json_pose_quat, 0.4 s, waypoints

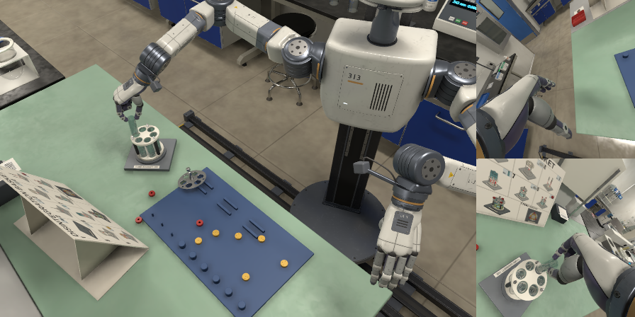R 346 -701 184, 4 -9 -100, 64 -77 10, 10, tips 14 30 124, 15 63 125, 7 45 62, -10 43 56, -22 42 51. L 608 112 230, 0 0 -100, -100 0 0, 96, tips 15 12 123, 21 -106 124, 4 -106 125, -13 -107 122, -28 -104 102. Base. Camera 1084 14 1008, -61 -28 -74, -37 93 -6
{"right": {"position": [0.346, -0.701, 0.184], "rotation": [0.049, 0.940, 0.338, 0.006], "gripper": 0.010, "thumb": [0.014, 0.030, 0.124], "index": [0.015, 0.063, 0.125], "middle": [0.007, 0.045, 0.062], "ring": [-0.010, 0.043, 0.056], "little": [-0.022, 0.042, 0.051]}, "left": {"position": [0.608, 0.112, 0.230], "rotation": [0.000, 0.707, -0.707, 0.000], "gripper": 0.096, "thumb": [0.015, 0.012, 0.123], "index": [0.021, -0.106, 0.124], "middle": [0.004, -0.106, 0.125], "ring": [-0.013, -0.107, 0.122], "little": [-0.028, -0.104, 0.102]}, "base": [0.000, 0.000, 0.000]}

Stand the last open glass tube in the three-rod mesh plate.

{"right": {"position": [0.346, -0.701, 0.191], "gripper": 0.000, "thumb": [0.017, 0.042, 0.121], "index": [0.017, 0.052, 0.121], "middle": [0.007, 0.045, 0.063], "ring": [-0.010, 0.042, 0.056]}}
